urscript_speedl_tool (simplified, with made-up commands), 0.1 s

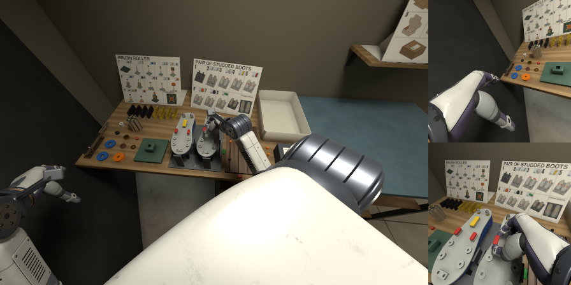R -40 513 446, -61 79 5, 8 0 100, 11, tips 15 30 124, 15 65 125, 6 45 63, -10 42 56, -22 42 51. L -437 419 146, -4 98 20, 69 18 -70, 96, tips 15 12 123, 21 -106 124, 4 -106 125, -13 -107 122, -28 -104 102. Base. Head -40 54. Camera 672, 0 81 58, 100 0 0

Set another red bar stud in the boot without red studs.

right: speedl(in_tool([-0.006, 0.009, 0.009, -0.01, 0.08, 0.02]), a=5)
right: rq_move(255)
right: set_thumb([0.000, 0.000, 0.000])
right: set_index([0.000, 0.000, 0.000])
right: set_middle([0.000, 0.000, 0.000])
right: set_ring([0.000, 0.000, 0.000])
right: set_little([0.000, 0.000, 0.000])
left: speedl(in_tool([0.000, 0.000, 0.000, 0.00, 0.00, 0.00]), a=5)
left: rq_move(0)
left: set_thumb([0.000, 0.000, 0.000])
left: set_index([0.000, 0.000, 0.000])
left: set_middle([0.000, 0.000, 0.000])
left: set_ring([0.000, 0.000, 0.000])
left: set_little([0.000, 0.000, 0.000])
set_base([0.000, 0.000, 0.00])
set_head([0.00, 0.00])
